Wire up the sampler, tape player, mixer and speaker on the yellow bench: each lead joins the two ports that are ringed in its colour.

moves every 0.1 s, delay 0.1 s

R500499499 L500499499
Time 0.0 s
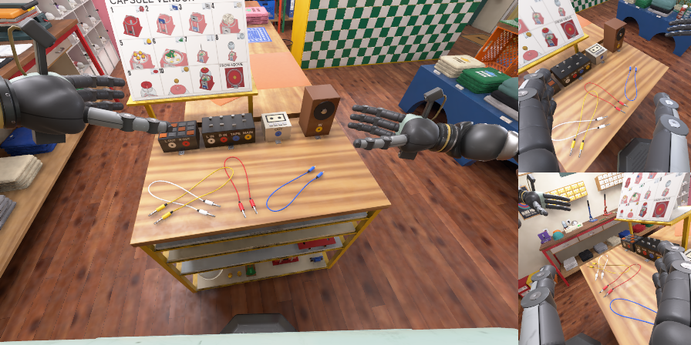C550 R555576344404507528529524593126t500425645i523574647m500574647r477574647e627597253 L444552330555550567577502436126t500576645i523426647m500426647r477426647e352545238

R500501499 L500502499
R500508499e500508501 L500508499e500509500
R500516499e500517501 L500516498e500518501
R500522499e500522500 L500521498e500522500
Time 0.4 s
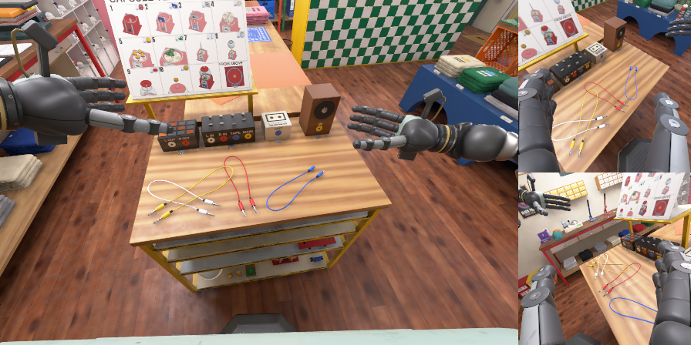C550 R555576344404508528529524593126t500425645i523574647m500574647r477574647e627597253 L444552330555550567577502436126t500576645i523426647m500426647r477426647e352545237

R500525499e499523499 L499526499e500520496
R500523498e499522500 L499523499e500520498
R500519498e500520501 L500520498e500521501
R500519499e500520501 L500519498e500521502
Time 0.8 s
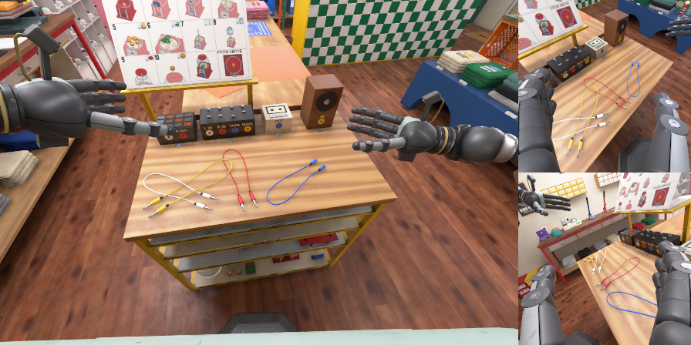C550 R555577344404507528529524593126t500425645i523574647m500574647r477574647e627598252 L444553330554550567577502436126t500576645i523426647m500426647r477426647e352545236

R500519499e500520501 L500519499e500521502
R500518499e500519501 L500518499e500521503
R500514499e501518502 L500514499e500522507
R500506499e501511502 L500507499e500516507
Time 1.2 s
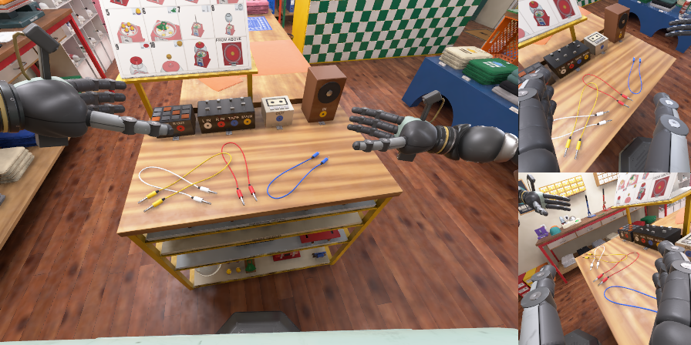C550 R555576344404507528529524593126t500425645i523574647m500574647r477574647e627597253 L444552330555550567577502436126t500576645i523426647m500426647r477426647e352545237

hold
hold
hold
hold
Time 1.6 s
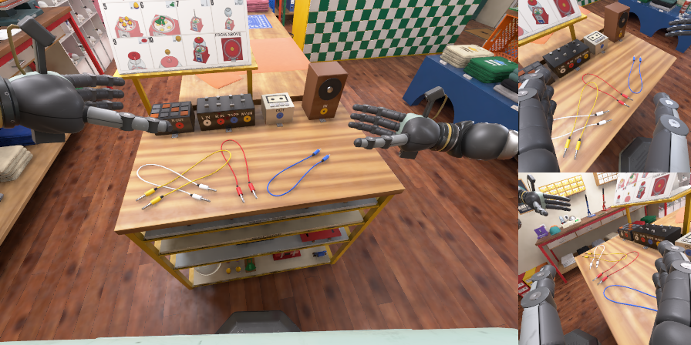C550 R555575344404507528529524593126t500425645i523574647m500574647r477574647e627597253 L444552330555550567577502436126t500576645i523426647m500426647r477426647e352545238

hold
B503496502
B510487505
B518476509
R504502502 B525466513
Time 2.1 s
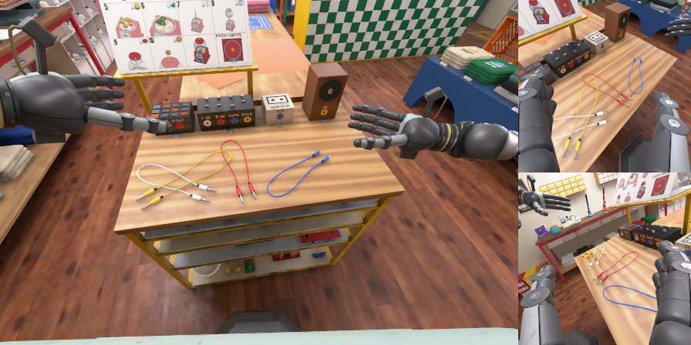C550 R556575344404508528529523593126t500425645i523574647m500574647r477574647e630597256 L444552330555549568577501436126t500576645i523426647m500426647r477426647e355545240

B530459516
B534454518
B536451520
B536451520
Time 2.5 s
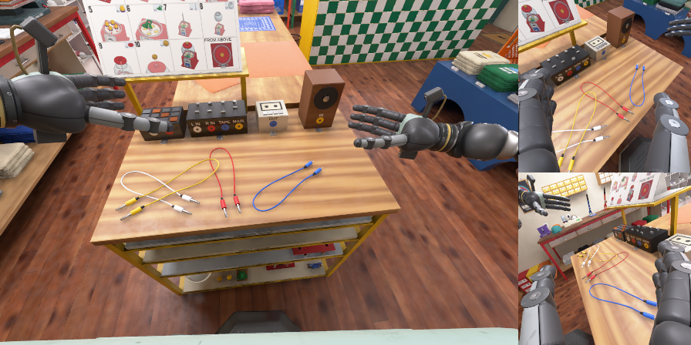C550 R555576344404507528529524593126t500425645i523574647m500574647r477574647e630597256 L444552330555550567577502436126t500576645i523426647m500426647r477426647e354545239

B534454518
B530461515
B524468513
B517477510
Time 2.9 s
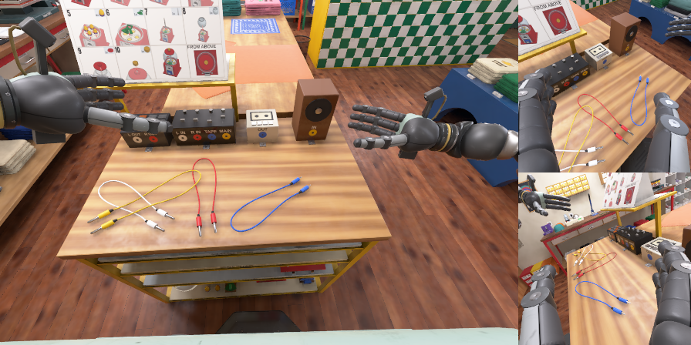C550 R555576344404507528529524593126t500425645i523574647m500574647r477574647e627597254 L444552330554550567577502436126t500576645i523426647m500426647r477426647e352545237

B510487506
hold
hold
hold
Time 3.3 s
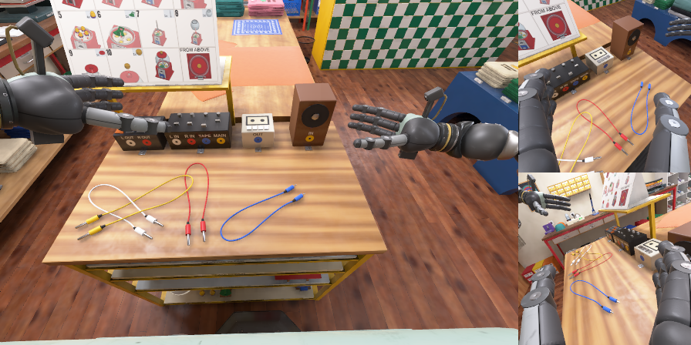C550 R555575344404507528529524593126t500425645i523574647m500574647r477574647e626597252 L443552330554550567577502436126t500576645i523426647m500426647r477426647e351545236

hold
hold
hold
hold
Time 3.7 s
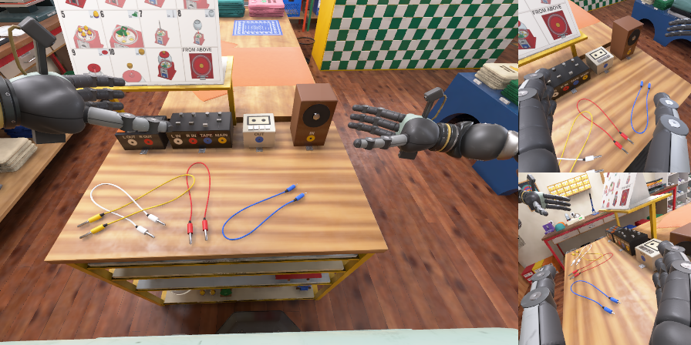C550 R555576344404507528529524593126t500425645i523574647m500574647r477574647e627597253 L444552330555550567577502436126t500576645i523426647m500426647r477426647e352545238

hold
hold
hold
Li500499500r500499500
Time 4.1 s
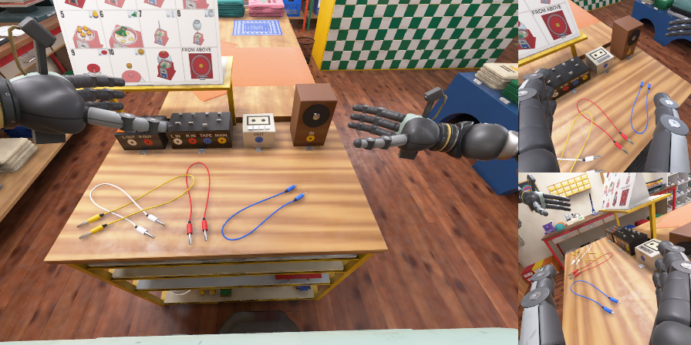C550 R555576344404507528529524593126t500425645i523574647m500574647r477574647e627597253 L444552330555550567577502436126t500576645i523426646m500426647r477426646e352545238

Li500492496r500492496
Li500483492r500483492
Li500481489r500481489
hold
Li500491493r500491493
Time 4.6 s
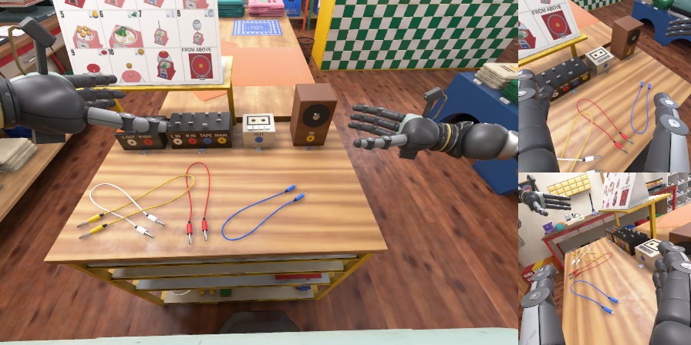C550 R555575344404507528529524593126t500425645i523574647m500574647r477574647e627597253 L444552330555550567577502436126t500576645i523408638m500426647r477408638e352545238

Li500493494r500493494
hold
hold
R500499499507500496500 L500500499498499498500t500497500i500491493m500503500r500491493
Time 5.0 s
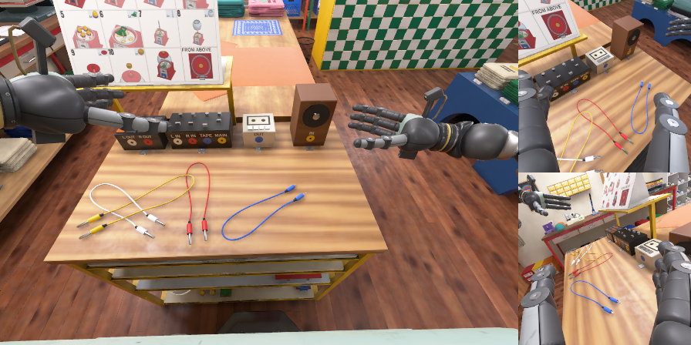C550 R555575344404507528529524593126t500425645i523574647m500574647r477574647e627597253 L444552330555550567577502436126t500576645i523406636m500426647r477406636e352545238

R501500499514499492500 L500501499496497497500t500493500m500507500
R502501499519498485500 L501503498494495497500t500490500m500510500
R502501499522498478500 L502505498493494497500t500489500m500511500
R503502498522497473500 L503510497490493498500t500490500m500511500
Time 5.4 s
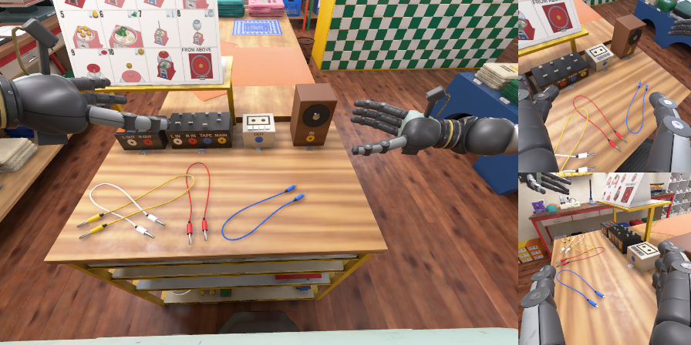C550 R556576344407521529528492596126t500425645i523574647m500574647r477574647e632589253 L444553330553553566581493442112t500566645i523400631m500436647r477400631e352547243

R505504498520496470500 L504514496487492499500t500492500m500511500
R506505499518494468500 L505517496486492502500t500494500m500511500e511503548
R507505499515494467500e507462517 L505519496485492504500t500494500m500511500e514494547
R508506498512494468500e498476526 L506519496485492505500t500494499m500511498e513481536
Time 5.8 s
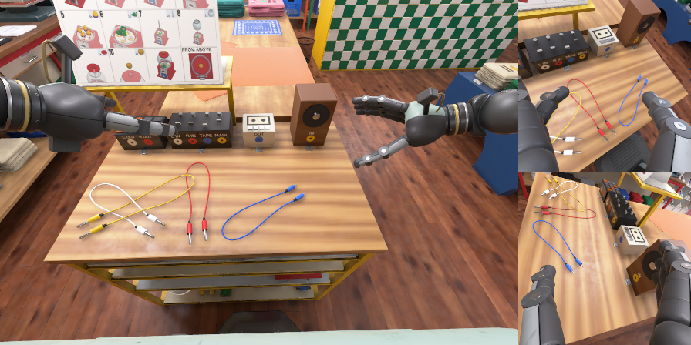C550 R559579344422554532507457590126t500425645i523574647m500574647r477574647e638570257 L446561328544567559587483454092t500558646i523399631m500449647r477399631e356547261

R507506498510493469500e494482530 L506519495487493506500t500493499m500511494e511471523
R506505498508493473500e496476524 L505517495489494506500t500492499m500511489e510472517
R505503498505494480500e499471514 L503514496492496505500t500491500m500511487e508479512
R504502498504495483500e500470509 L503513496493497503500t500491497m500510489e508484509
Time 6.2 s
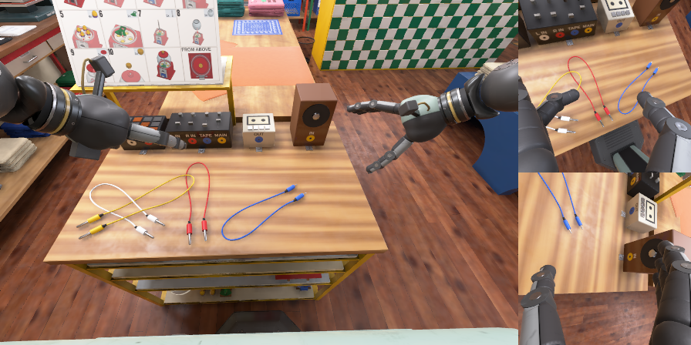C550 R563583344445577533478449583126t500425645i523574647m500574647r477574647e637560266 L448569326533580550592484465069t500551645i523399631m500464637r477399631e361536268

R504503499504495483500e499469508 L504513496493496503500t500491494m500510494e508485511
R504504499503494484500e498470508 L504513496494496503500t500491491m500511497e509487512
R505504499503494484500e497470507 L504514497494497503500t500491488m500506499e508491512
R505505499502494484500e495471507 L504514497495497502500t500490488m500506499e508494511
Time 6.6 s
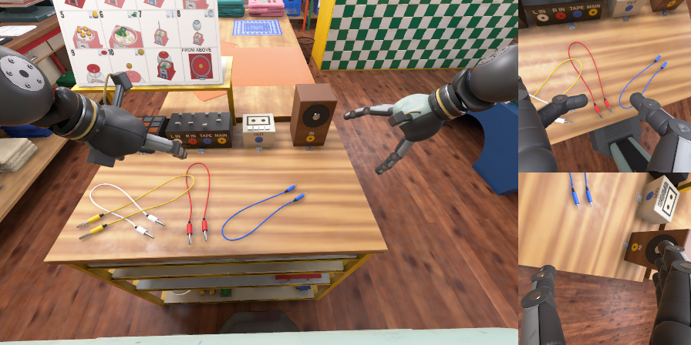C550 R565585344463587533459453578126t500425645i523574647m500574647r477574647e636547268 L450576325527586544595485472046t500539637i523399631m500475631r477399631e364531273

R505505498502494484500e494471508 L504513496495497502500t500490492m500505500e508494511
R506505498502493483500e492471508 L504514496495497502500t500492496e507494511
R509508498502489480500e489467510 L506519496495496501500t500493499e509493510
R513512499501486476500e485463512 L507523495494495501500t500494500e510492511
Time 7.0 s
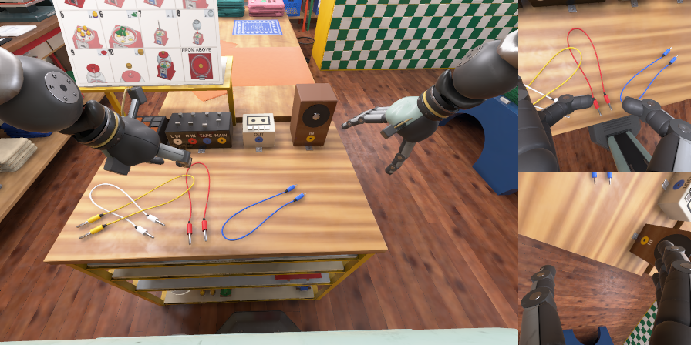C550 R569588343483593532438465570126t500425645i523574647m500574647r477574647e633533272 L452583324522590538597485479031t500529628i523399631m500480631r477399631e368528277

R519517499501482475500e486468509 L508526494494495501500e511491512
R526522498500477476500e491478503 L508529494494495501500t500495499i500499499m500507497r500499499e512490512
R534528497500472482500e504495489 L509531494493495501500t500499500i500498498m500500499r500498498e513490513
R539532497500469491500e519519473 L510530494493496501500t500497500m500499500e514490514
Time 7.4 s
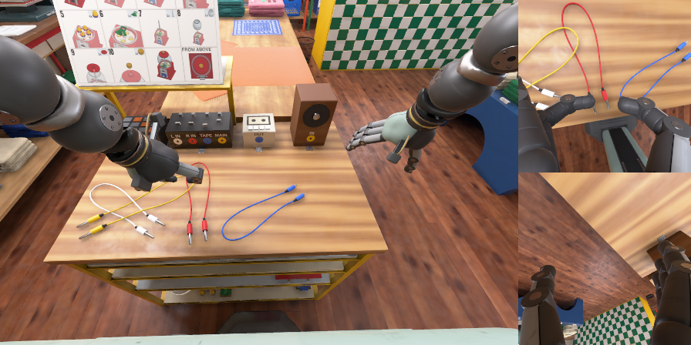C550 R581597343504595531410490543126t500425645i523574647m500574647r477574647e631524271 L456597321518594530598486488023t500524628i523400631m500483629r477400631e373523282

R542535497500469494500e522530471 L510530493492496501500t500496499i500499499m500505498r500499499e517491515
R543536497500472491500e516530478 L510530494491496502500t500498500i500497497m500498501r500497497e519497520
R534529498499480487500 L508531495488497504500e523504526
R519517499499490486500 L506532495486497505500e526508528
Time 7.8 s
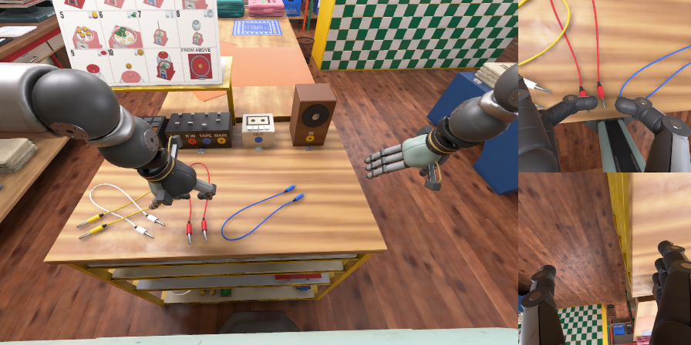C550 R598613342504595531400503504126t500425645i523574647m500574647r477574647e637535262 L459611319512598517599488495021t500522628i523400632m500482630r477400632e381522292

R507506499500496489500 L505531495486497506500i500496496r500496496e529505527
R501500499500499495500 L505527495486498507500e533500525
R500499498 L505522495488498507500i500497497r500497497e532501522
L504517497490499506500e525503517
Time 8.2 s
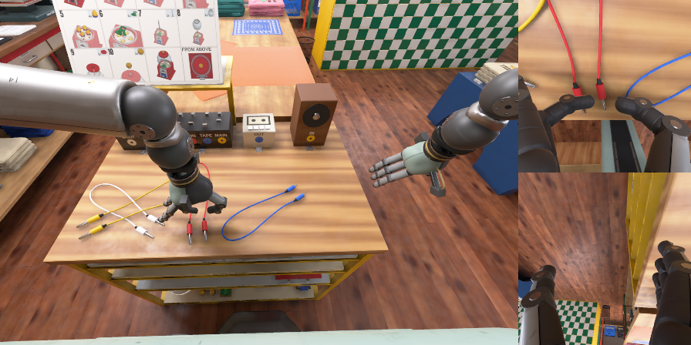C550 R601615342512595530401513500126t500425645i523574647m500574647r477574647e636534264 L462623316501600496600499501024t500522629i523400631m500480630r477400631e395523302

L502514498492499504500
L501511498495499503500i500497498r500497498
L499506499498500502500
L499501499i500497497r500497497
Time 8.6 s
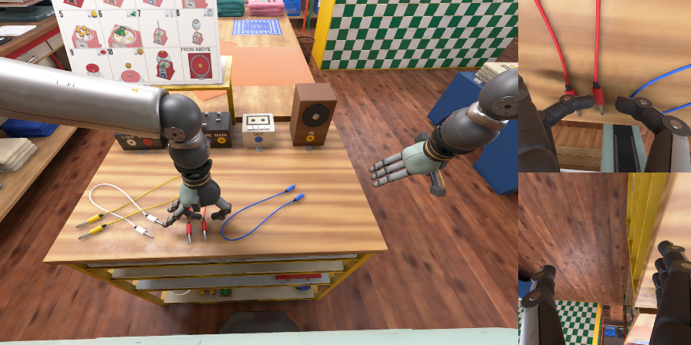C550 R600614342512595530401513500126t500425645i523574647m500574647r477574647e636534264 L462628316496599488600504502024t500522628i523399631m500480630r477399631e401525306

hold
Li500499499r500499499
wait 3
R498498498 L498499499
hold
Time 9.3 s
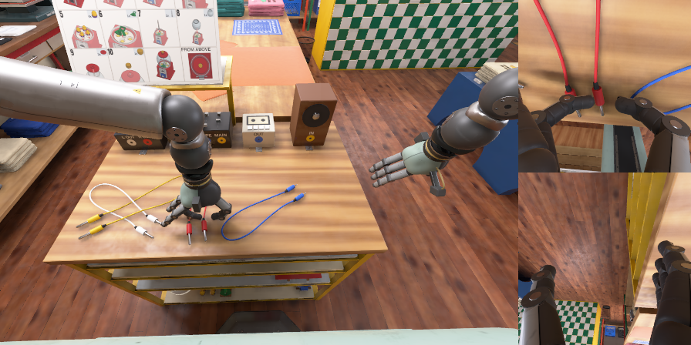C550 R600614342512595530401513500126t500425645i523574647m500574647r477574647e636534264 L462628316496599488600504501024t500522628i523397629m500480630r477397629e401525306

hold
hold
L494502498
L490505497500499500500
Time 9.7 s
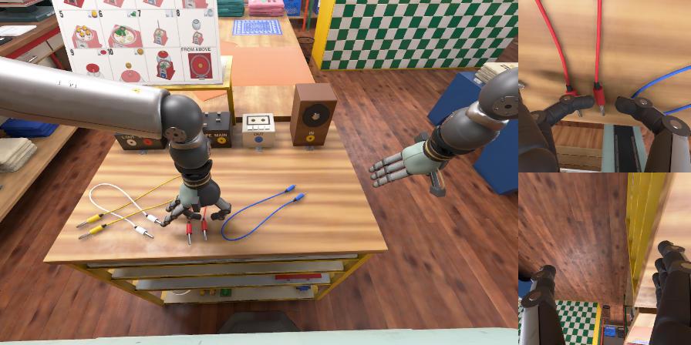C550 R600614342512595530401513500126t500425645i523574647m500574647r477574647e636534264 L461629316496599488600504501024t500522628i523397629m500480630r477397629e400525306

R499499499 L492508497
L497510499
L499511500
L500509499
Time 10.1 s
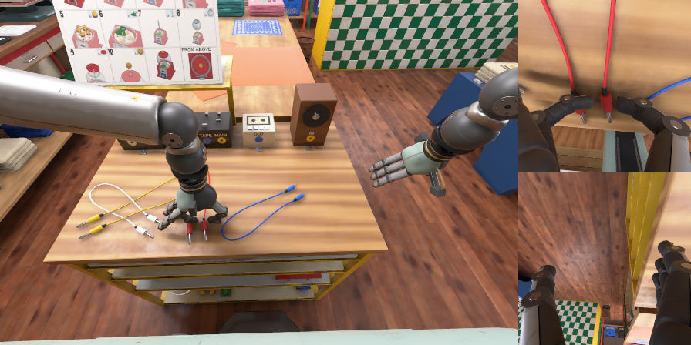C550 R600614342512595530401513500126t500425645i523574647m500574647r477574647e636534264 L460633315496599488600504502024t500522628i523397629m500480630r477397629e399528306

L500505499
hold
hold
hold
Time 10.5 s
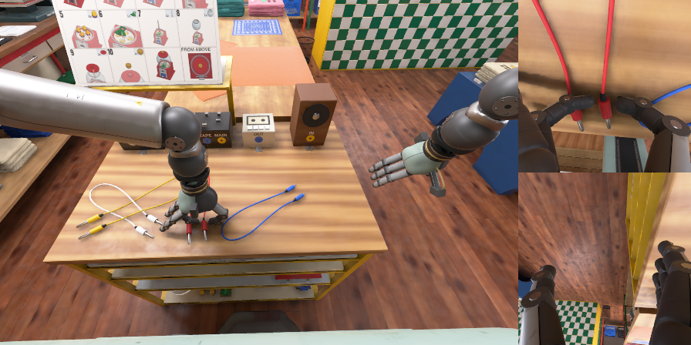C550 R600614342512595530401513500126t500425645i523574647m500574647r477574647e636534264 L460634316496599488600504502024t500522628i523397629m500480630r477397629e399529307

hold
Lt500496500m500503500
Lt500495500m500505500
hold
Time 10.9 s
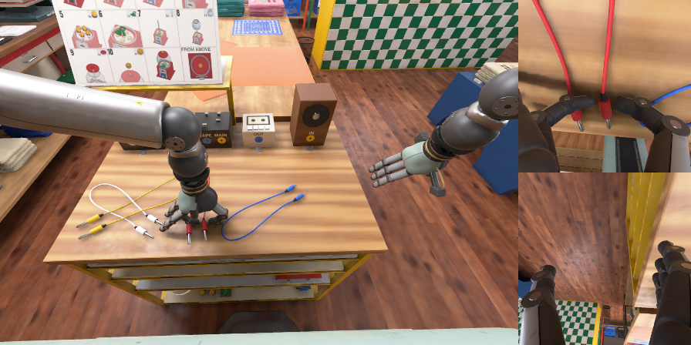C550 R600614342512595530401513500126t500425645i523574647m500574647r477574647e636534264 L460634316496599488600505502020t500520629i523397629m500482630r477397629e400529307

Lt500496500m500504500
L499501498m500504500
Lt500497500m500504500
Lt500497500m500504500
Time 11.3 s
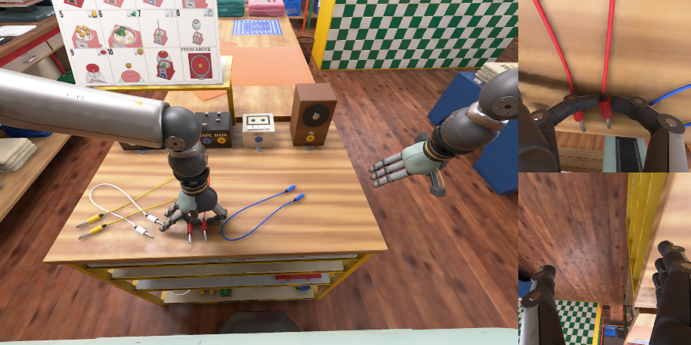C550 R600614342512595530401513500126t500425645i523574647m500574647r477574647e636534264 L460634315496599488600505502013t500516629i523397629m500486630r477397629e399528307

Lt500496500m500504501
Lt500501500m500501500
Lt500498498i500503503m500505497r500503503
Lt500496496i500506505m500509494r500506505
